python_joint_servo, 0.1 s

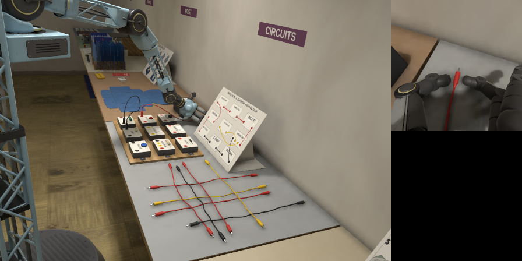R joints -3 95 -4 57 41 -26 61, 1013 -78 10, 73 -30 -61, -28 -95 13, 23, tips 0 -24 157, 30 124 158, 0 22 160, -30 126 156. Torso joints 808. Base. Camera -431 -1201 712, 72 58 -39, 65 -76 8
arm.servo_j([-0.044, 1.653, -0.072, 0.995, 0.720, -0.449, 1.070])
arm.gripper.move(0.023)
arm.move_thumb(0.000, -0.024, 0.157)
arm.move_index(0.030, 0.124, 0.158)
arm.move_middle(0.000, 0.022, 0.160)
arm.move_ring(-0.030, 0.126, 0.156)
torso.move(0.808)
base.move(0.000, 0.000, 0.000)

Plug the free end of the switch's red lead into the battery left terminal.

arm.servo_j([-0.052, 1.672, -0.089, 0.972, 0.758, -0.444, 1.043])
arm.gripper.move(0.017)
arm.move_thumb(0.000, -0.020, 0.158)
arm.move_index(0.030, 0.125, 0.157)
arm.move_middle(0.000, 0.017, 0.160)
arm.move_ring(-0.030, 0.125, 0.157)
